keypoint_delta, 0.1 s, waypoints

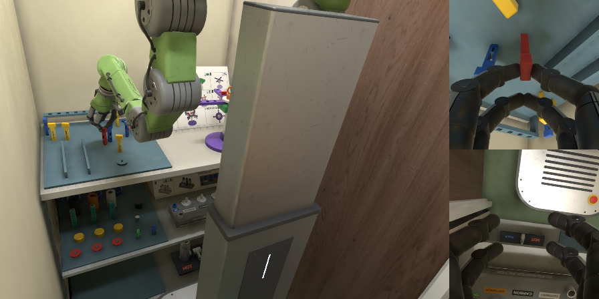R 176 804 937, 10 98 -18, -80 -3 -60, 50, tips 18 -33 147, 18 33 147, -18 33 147, -18 -33 147. L -410 520 999, -30 94 17, -48 0 -88, 5, tips 19 12 146, 18 -10 146, -18 -5 145, -18 5 145. Base. Camera 1469, 6 49 87, 99 -13 0

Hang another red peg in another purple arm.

R500500500504500502496500498t501499500i500500500m500500500r500499500 L513448503502500505497500496t500475485i500537475m500533476r500467476 B500500500
